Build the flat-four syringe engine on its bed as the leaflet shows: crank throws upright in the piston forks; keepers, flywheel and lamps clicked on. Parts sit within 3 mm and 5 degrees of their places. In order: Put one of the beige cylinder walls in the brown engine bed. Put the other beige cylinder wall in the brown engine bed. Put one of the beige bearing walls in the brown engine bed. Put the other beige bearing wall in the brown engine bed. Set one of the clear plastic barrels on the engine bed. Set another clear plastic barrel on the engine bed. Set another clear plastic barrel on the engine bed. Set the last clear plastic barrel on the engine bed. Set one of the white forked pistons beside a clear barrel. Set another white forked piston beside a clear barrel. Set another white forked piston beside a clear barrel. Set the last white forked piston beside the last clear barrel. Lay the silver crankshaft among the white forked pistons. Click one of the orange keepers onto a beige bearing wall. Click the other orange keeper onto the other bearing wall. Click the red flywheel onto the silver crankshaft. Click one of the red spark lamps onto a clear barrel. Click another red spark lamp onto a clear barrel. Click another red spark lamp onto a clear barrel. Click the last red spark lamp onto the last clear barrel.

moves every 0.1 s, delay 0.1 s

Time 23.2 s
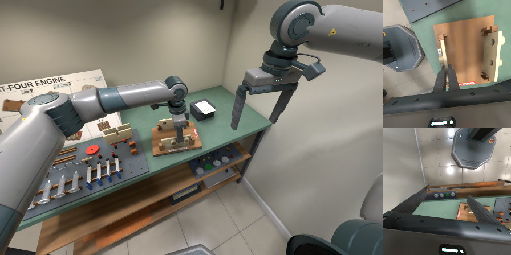C544 R551581336500600500402500479128e632527316 L487631364500600500478500598007e412561323 E487543

hold
hold
hold
L500492499
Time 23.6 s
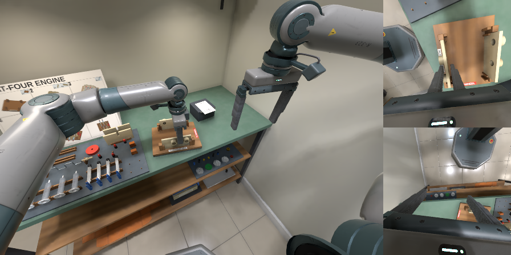C544 R551582336500600500402500479128e632527316 L487632364500600500478500598022e412561323 E487543

L500481499
L497473499e498482500
L492472499
L481477501500499500500
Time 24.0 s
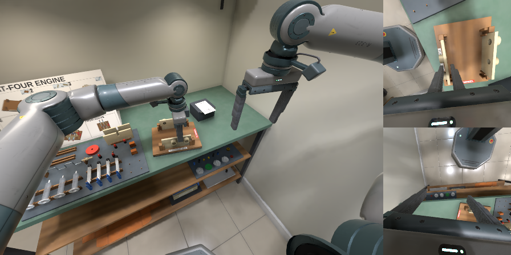C544 R551581336500600500402500479128e632527316 L487627364500600500478500598022e412558323 E487543

L468481503500498500500
L452486505500496500500
L437488507500495500500
L426492509500494500500
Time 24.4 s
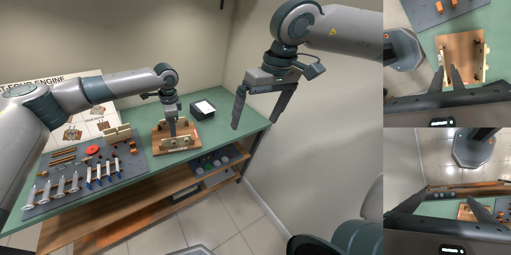C544 R551581336500600500402500479128e632527316 L478620365500600500476500597022e405554320 E487543

L420495510500493500500e452498477
L417499510500493500504e452499474
L416501510500493500500e456501474
L418504509500494500500e462504475
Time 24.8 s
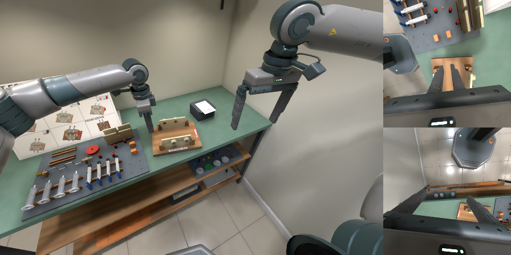C544 R551581336500600500402500479128e632527316 L455618369501600500470500595022e387553312 E487543

L421507509500494501500e468506478
L429510508500494501500e475507480
L440510508500495501500e481507485
L454515505500496501500e487508489
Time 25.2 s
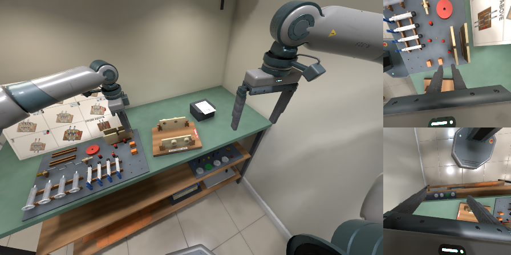C544 R552582336500600500402500479128e633528316 L423621374501600500462500592026e374555303 E487543

L469515503
L482512501
L492507500
hold
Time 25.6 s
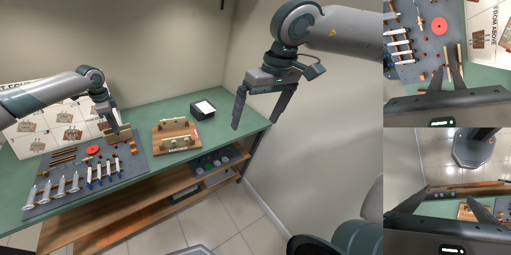C544 R552582336500600500402500479128e633528316 L411625375500600500458501591026e370557300 E487543

hold
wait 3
L501499499
hold
hold
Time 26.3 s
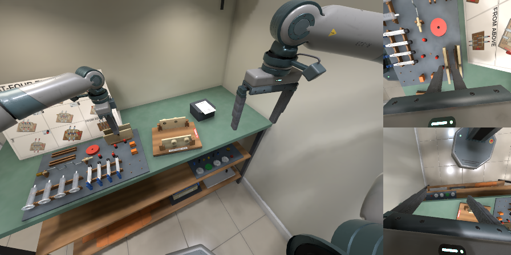C544 R552582336500600500402500479128e633528316 L410627376500600500458500591026e370557300 E487543

hold
L500510499
L500520499500499500500
L500524498
L500520499
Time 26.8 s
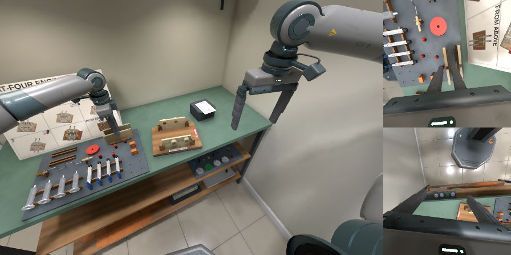C544 R552582336500600500402500479128e633528316 L410630376500600500458500591026e370559300 E487543

L500512499
L500507499
L500503499
hold
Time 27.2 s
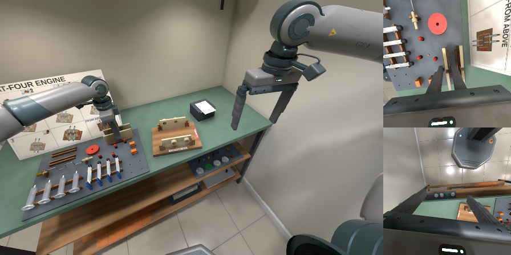C544 R552582336500600500402500479128e633528316 L410636376500600500458500591026e370562300 E487543

hold
L499499499501500499474
hold
hold
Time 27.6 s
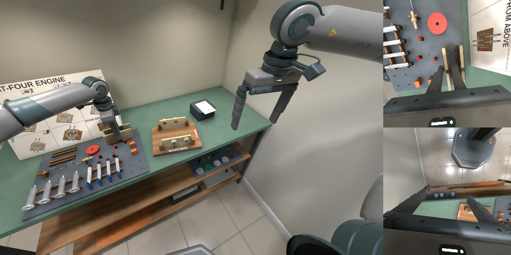C544 R552582336500600500402500479128e633528316 L410636376500600500458500591015e370563300 E487543

L500499499500500500500
hold
hold
L501490499
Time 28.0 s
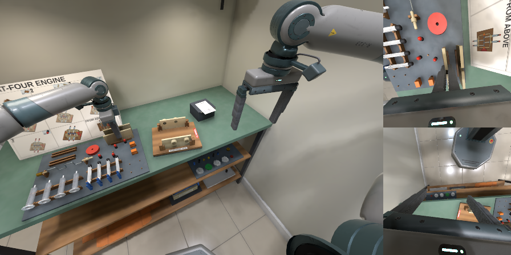C544 R552582336500600500402500479128e633528316 L410636376500600500458500591007e370563300 E487543

L502480499500498500500
L509472499500493500500
L518471498500486500500
L531472499500478500500e514484513
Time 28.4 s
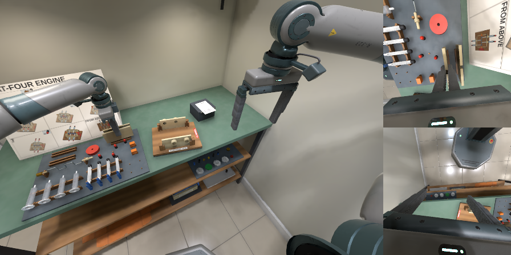C544 R552582336500600500402500479128e633528316 L411631376500600500455500589007e370560300 E487543

L540472500500471500500
L549472500500464500500
L556473500500459500500
L561475500500455500500
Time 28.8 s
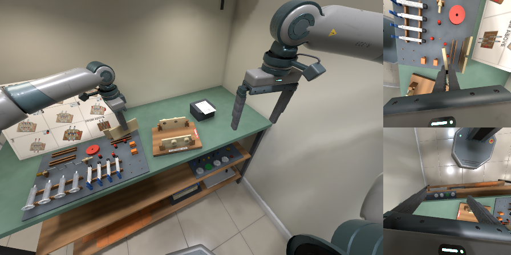C544 R552582336500600500402500479128e633528316 L424621376500600501429500570007e376555305 E487543

L563477500500453499500e538486524
L560482500500455499500
L554487500500459499500
L545493499500465499500
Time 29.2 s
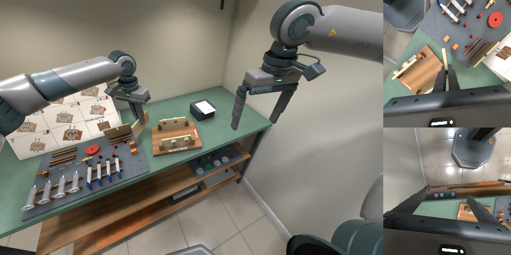C544 R551582336500600500402500479128e632528316 L445613376500600501403500522007e388550312 E487543

L537498499500471500500
L527504499500479500500
L518508499501486500500
L509507499501493499500
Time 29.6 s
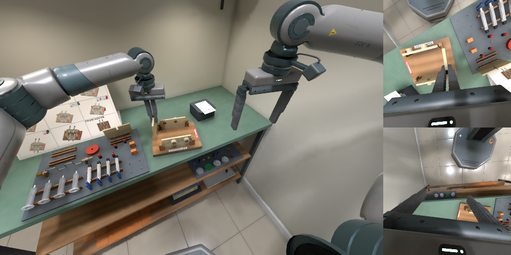C544 R551582336500600500402500479128e632527316 L460612376499600500401499485007e398549317 E487543

hold
L500500499
hold
hold
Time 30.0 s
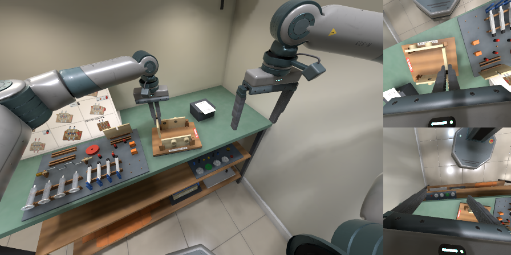C544 R551582336500600500402500479128e632527316 L462614376500600501402500479007e399550318 E487543

L499501499
L498504499
L497510499
L498516499
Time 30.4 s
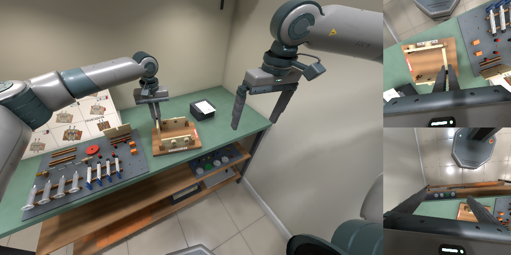C544 R551582336500600500402500479128e632528316 L462615376500600501402500479007e399551318 E487543

L500522498
L501525499
L501526499e505513503
L500527499
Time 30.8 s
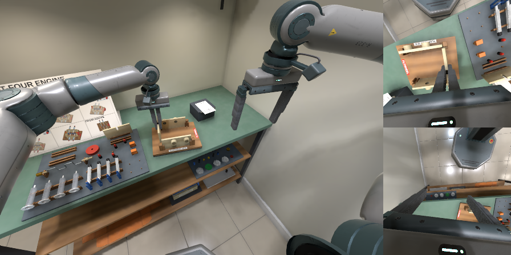C544 R551582336500600500402500479128e632528316 L462623376500600501402500479007e399555318 E487543

L499525498
L500521499
L500512499
L500506499
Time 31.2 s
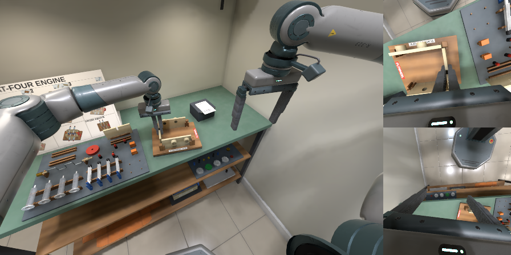C544 R551582336500600500402500479128e632528316 L462632376500600501402500479007e399560318 E487543

hold
hold
L500500498500500500515
hold
L499500499
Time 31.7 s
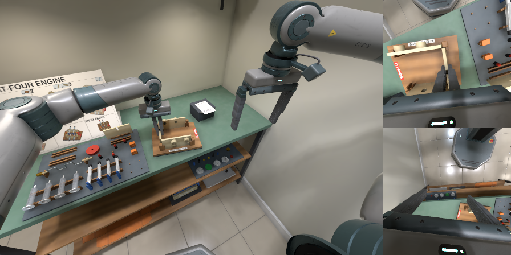C544 R551582336500600500402500479128e632528316 L462633376500600500402500479021e399561318 E487543

hold
L499492499
L499481499
L498472499
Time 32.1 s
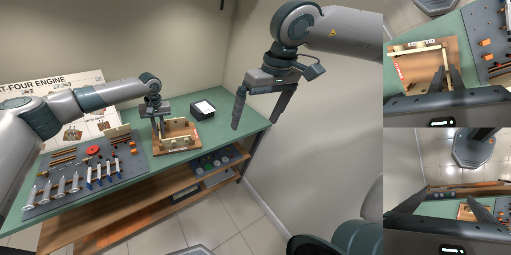C544 R551582336500600500402500479128e632528316 L462632376500600500402500479022e399561318 E487543

L497471499501501500500
L491475500500506500500
L481479501500513500500
L469484503500521500500
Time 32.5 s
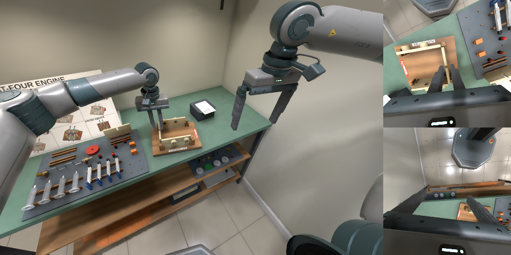C544 R551582336500600500402500479128e632528316 L460623377500600501402500483022e398556318 E487543

L457487505500528500500e478492489
L447490507500535500500e475494487
L439493508500540500500e474495486
L435498508500544501504
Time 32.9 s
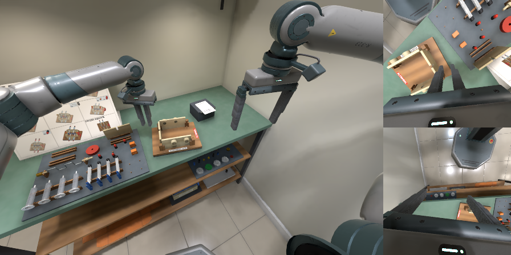C544 R551582336500600500402500479128e632528316 L445618379500600501402500518022e391553314 E487543

L433501508500545501500
L436504508500544501500
L440507507500541500500
L448510506500536500500
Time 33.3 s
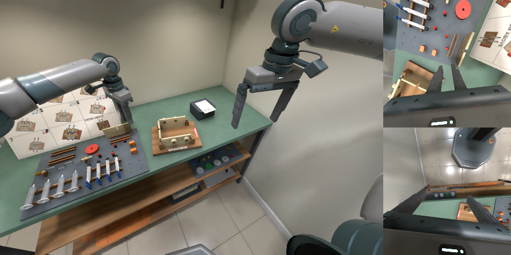C544 R552580336500600500402500479128e632527316 L423618383500600500425500566026e381552309 E487543

L456512505500530500500e491506494
L466513504500523501500
L476515503501516501500
L486514501501510501500
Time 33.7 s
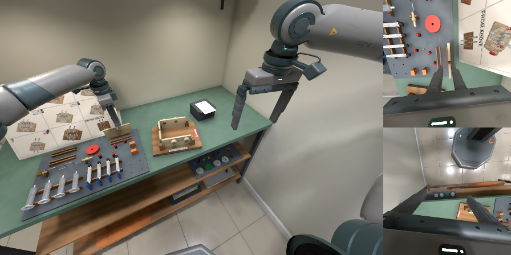C544 R552581336500600500402500478128e633527316 L409623385501600499450501587026e377555305 E487543

hold
hold
hold
hold
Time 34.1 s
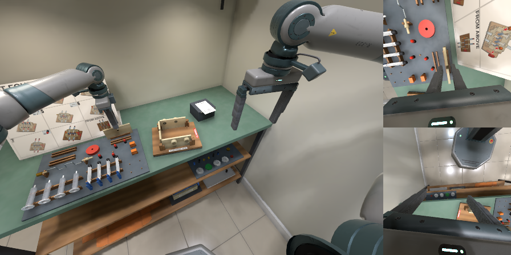C544 R552582336500600500402500479128e633528316 L406627385500600500458500591026e376557305 E487543

L500510499
L500520499
L500524498
L500520499
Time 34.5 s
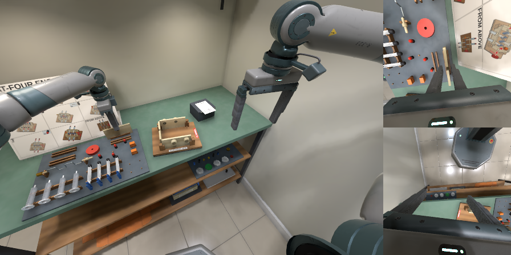C544 R552582336500600500402500479128e633528316 L405631385500600500458500591026e376559305 E487543

L500512499
L500507498
L500503498
hold
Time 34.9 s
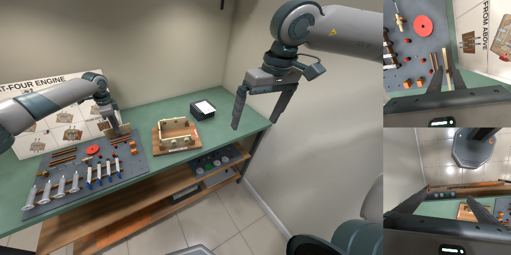C544 R552582336500600500402500479128e633528316 L406636385500600500458500591026e376562305 E487543

hold
L499499499500500500474
hold
hold
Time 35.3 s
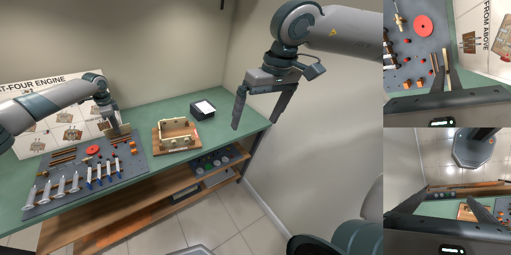C544 R552582336500600500402500479128e633528316 L405636385500600500458500591007e376563305 E487543

L500499499
hold
hold
L501488499
L502478499
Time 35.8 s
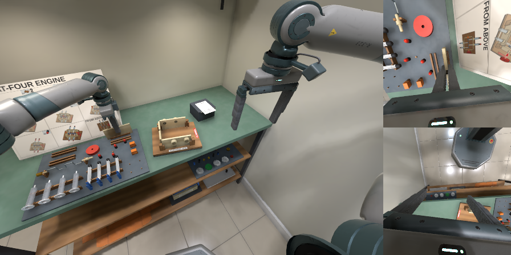C544 R552582336500600500402500479128e633528316 L405636385500600500458500591007e376563305 E487543

L508470499500497500500
L515471498500494500500e507484506
L527471499500488500500e512484509
L537472499500484500500e517483512
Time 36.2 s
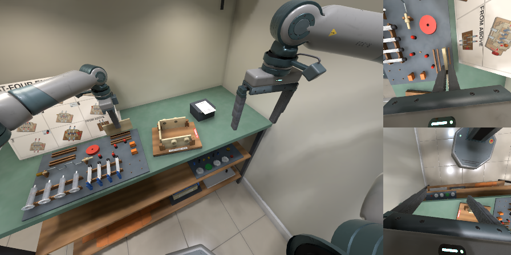C544 R552582336500600500402500479128e633528316 L409627385500600500454500589007e377559305 E487543

L550473499500479500500
L560475499500475499500
L570477498500471499500
L576479498499469500500
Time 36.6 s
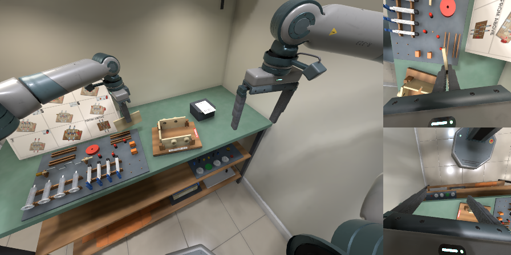C544 R552581336500600500402500479128e633527316 L427617385500600501432500573007e383552310 E487543

L581482498499467500500e550491525
L583485499500465500500e553489523
L583488498500465499500e556491522
L583491498501465499500e559494520
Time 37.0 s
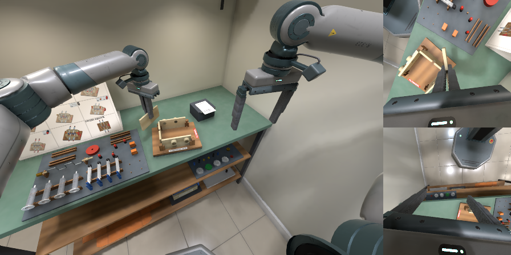C544 R551582336500600500402500479128e632528316 L455612385499600500408500540007e399549318 E487543

L580495498500466499500e564497519
L577498499500467500500
L567502498500471500500
L556504498501476500500
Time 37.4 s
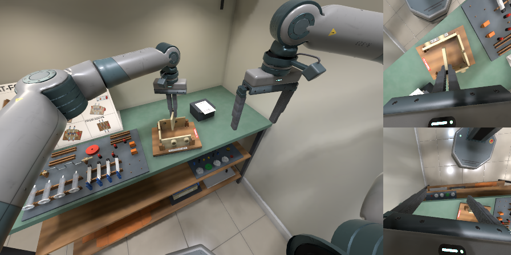C544 R551582336500600500402500479128e632527316 L483610384500600499400500500007e420547324 E487543

L540508498501483499500
L526510499501489499500
L513509499501494499500
hold
